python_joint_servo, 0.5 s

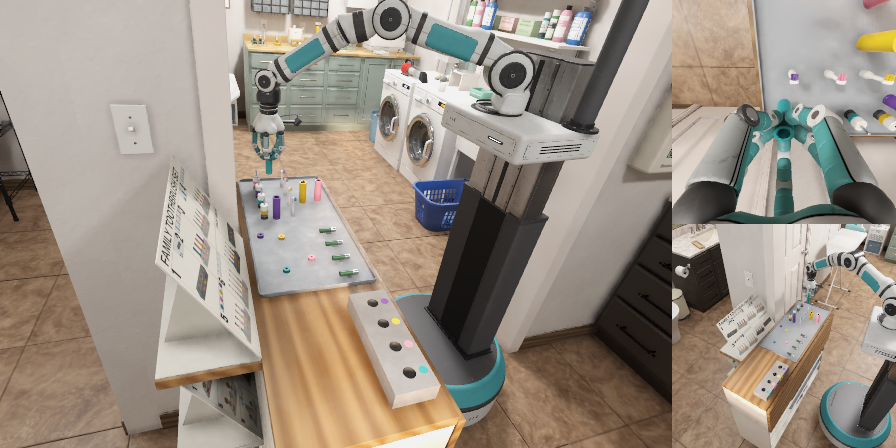R joints 32 68 58 0 55 -63, 653 -366 121, 0 0 -100, 85 52 0, 17, tips 0 -16 146, 16 -6 146, 10 14 146, -10 14 147, -16 -6 146. Torso joints 870. Base. Camera 933 850 632, -36 -77 -53, -93 37 9
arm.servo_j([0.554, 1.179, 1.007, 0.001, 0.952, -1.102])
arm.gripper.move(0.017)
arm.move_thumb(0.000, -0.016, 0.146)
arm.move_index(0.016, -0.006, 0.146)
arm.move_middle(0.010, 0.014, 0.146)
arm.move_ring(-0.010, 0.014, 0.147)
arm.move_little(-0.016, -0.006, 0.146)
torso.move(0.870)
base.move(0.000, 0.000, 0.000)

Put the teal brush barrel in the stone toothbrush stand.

arm.servo_j([0.400, 0.948, 1.366, 0.001, 0.829, -0.948])
arm.gripper.move(0.002)
arm.move_thumb(0.000, -0.001, 0.137)
arm.move_index(-0.005, 0.001, 0.132)
arm.move_middle(-0.003, -0.005, 0.132)
arm.move_ring(0.003, -0.005, 0.132)
arm.move_little(0.004, 0.002, 0.133)
